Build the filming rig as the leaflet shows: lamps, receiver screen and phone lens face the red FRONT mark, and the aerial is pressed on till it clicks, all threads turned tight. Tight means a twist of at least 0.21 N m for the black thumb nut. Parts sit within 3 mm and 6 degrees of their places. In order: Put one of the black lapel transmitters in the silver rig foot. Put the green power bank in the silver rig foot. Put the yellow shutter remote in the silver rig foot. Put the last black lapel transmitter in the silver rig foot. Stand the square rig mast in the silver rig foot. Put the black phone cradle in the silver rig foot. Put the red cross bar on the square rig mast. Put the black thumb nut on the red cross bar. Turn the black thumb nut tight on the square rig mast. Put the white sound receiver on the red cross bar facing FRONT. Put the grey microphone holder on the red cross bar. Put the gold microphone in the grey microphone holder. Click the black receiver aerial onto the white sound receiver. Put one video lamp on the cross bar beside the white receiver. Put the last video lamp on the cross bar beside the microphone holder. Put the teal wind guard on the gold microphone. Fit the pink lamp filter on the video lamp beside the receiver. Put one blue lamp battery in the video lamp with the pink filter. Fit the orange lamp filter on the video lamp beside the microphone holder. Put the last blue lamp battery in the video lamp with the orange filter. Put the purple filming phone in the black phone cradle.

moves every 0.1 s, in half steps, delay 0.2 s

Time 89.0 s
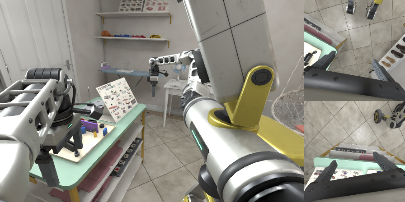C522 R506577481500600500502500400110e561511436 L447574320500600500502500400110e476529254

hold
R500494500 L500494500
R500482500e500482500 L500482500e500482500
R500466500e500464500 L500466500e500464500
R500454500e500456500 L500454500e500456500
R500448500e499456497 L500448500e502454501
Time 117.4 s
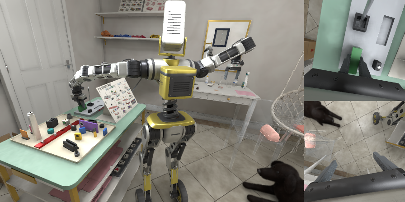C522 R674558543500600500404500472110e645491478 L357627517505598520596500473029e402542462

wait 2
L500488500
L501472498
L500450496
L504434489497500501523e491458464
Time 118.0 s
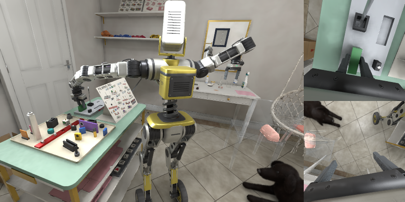C522 R674558543500600500404500472110e645491478 L357626517505598520596500473031e402542462

L513438466495498501500
L524454440493494500500
L534476411490492501500
L540492392487490502500
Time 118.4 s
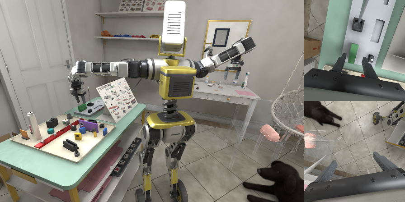C522 R674558543500600500404500472110e645491478 L358614513504598518596501473054e400534453

L544496385485490503500
L547498384483490502500
L545498383484490500500
L546498381484490500500e545502408
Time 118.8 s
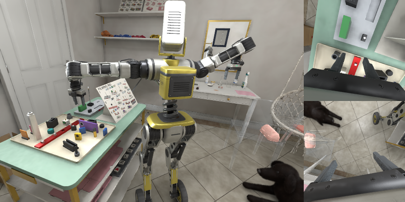C522 R674558543500600500404500472110e645491478 L367611491501600509598501481054e403533428

L546496381484488500500e553504410
L546496381486488501500e558498416
L546498381484490500500e558486425
L546498381484490500500e560482433
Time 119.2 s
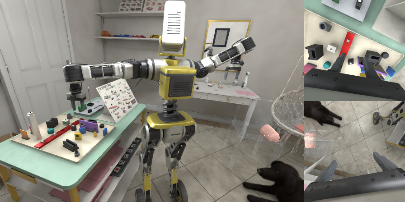C522 R674558543500600500404500472110e645491478 L377610465500600498599500489054e413533407

L544498385484490500500e566484439
L545504392485490498500e563478449
L535524412487492499500e545488466
L525544438491494499500e524498484
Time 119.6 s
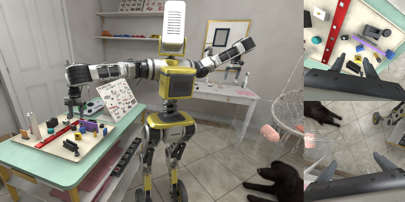C522 R674558543500600500404500472110e645491478 L387609439499599486600500497054e428530391

L513552466
L504548486
L501530498
L499512502
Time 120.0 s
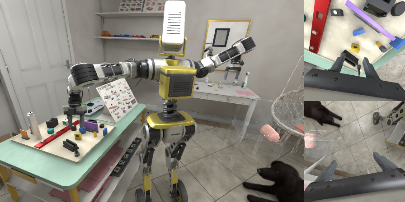C522 R674558543500600500404500472110e645491478 L393617424501598480600500502054e434529387

hold
L500500500
hold
hold
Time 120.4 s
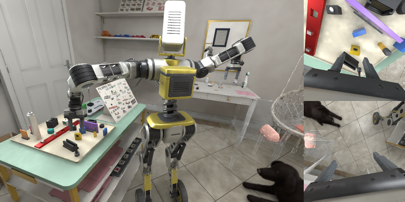C522 R674558543500600500404500472110e645491478 L393622424501598480600500502054e432530388

L500512500
L500526500497500501500
Re500500500 L499540502e487518511
L499544502500500500500
L500532500
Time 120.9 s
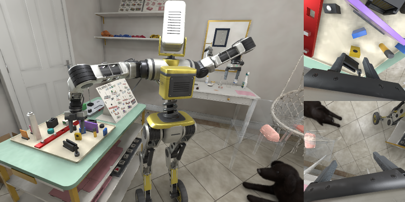C522 R674558543500600500404500472110e645491478 L393625424500598479600500502054e431531389

L500516500
L500506500
hold
hold
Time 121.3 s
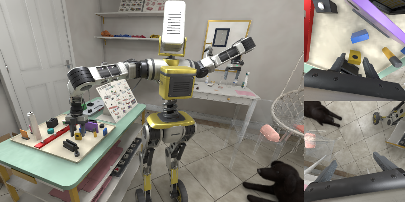C522 R674558543500600500404500472110e645491478 L393632424500598479600500502054e428534391

L500500500500500500460
L500500500500500500460
L500500500500500500460
L500500500500500500490
L500500500500500500490
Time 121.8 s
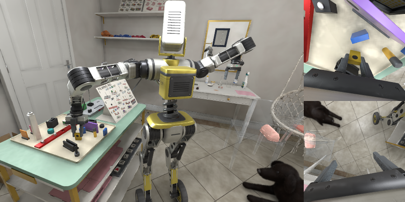C522 R674558543500600500404500472110e645491478 L393632424500598479600500502033e428534391

L500498500500500500490
hold
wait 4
L500488500
L498472503500502500500
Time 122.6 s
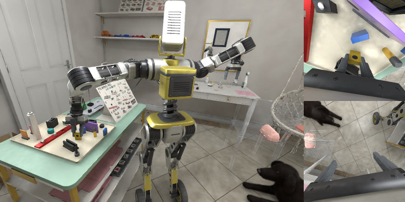C522 R674558543500600500404500472110e645491478 L393631424500598479600500502033e428534391

L490450513500508500500e506486494
L478434526500516500500e502486497
L460432548500530500500e481490512
Re500496500 L444438567500542500500e461492531
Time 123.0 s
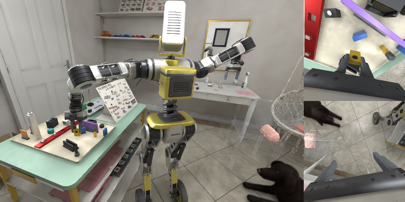C522 R674558543500600500404500472110e645492478 L391623426499598479600500497033e430532390

Re498500499 L437442576498546499500e452496542
L436442578498546499500e454500547
L437442579500548500500e455504545
L438442577502548501500
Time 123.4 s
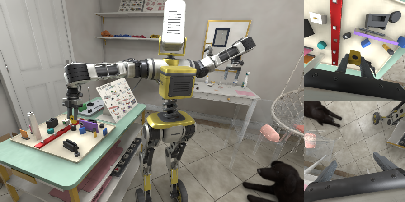C522 R674558543500600500404500472110e645491478 L379609441493598480594500466033e423530395

L440446574500544500500
L444452567500540500500
L456460555500532500500
L469472537499524502500
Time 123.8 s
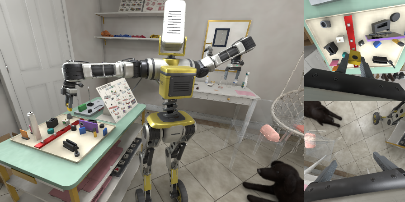C522 R674558543500600500404500472110e645491478 L366597458487598484577499436033e414530406

L483484520501514503500
L493494508
L496498502500502500500
hold
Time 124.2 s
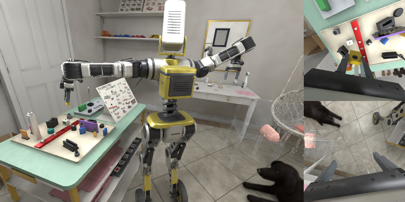C522 R674558543500600500404500472110e645491478 L360591465484598486566500425033e409530413

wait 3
B500500499
B500500491
B500500477
R501500498 L502500501 B500500461
